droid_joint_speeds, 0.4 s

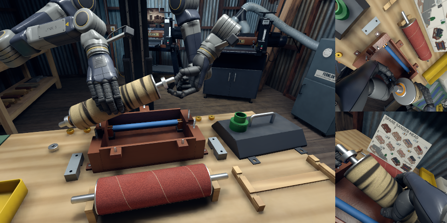R joints 46 61 -92 118 32 -77 69, 450 -71 173, 0 19 -98, 100 7 2, 66, tips 16 9 124, 20 89 125, 3 89 126, -12 89 122, -27 87 109. L joints 34 24 -30 106 56 -106 109, 444 82 208, 5 -98 -21, -19 -21 96, 0, tips 17 -49 118, 22 -57 123, 5 -53 120, -10 -43 56, -22 -42 51. Torso joints 678. Base. Camera 931 -14 397, -86 16 -48, 18 98 0

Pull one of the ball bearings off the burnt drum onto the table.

[0.00, 0.00, 0.00, 0.00, 0.00, 0.00, 0.00, 0.48, 0.000, 0.000, 0.000, 0.000, 0.000, 0.000, 0.000, 0.000, 0.000, 0.001, 0.001, 0.002, 0.000, 0.000, 0.000, -0.05, 0.09, 0.02, -0.08, 0.06, -0.10, 0.22, 0.70, -0.006, 0.061, 0.018, 0.004, -0.016, 0.006, 0.001, -0.014, 0.007, 0.000, 0.003, 0.013, 0.001, 0.004, 0.010, 0.000, 0.000, 0.000, 0.000]
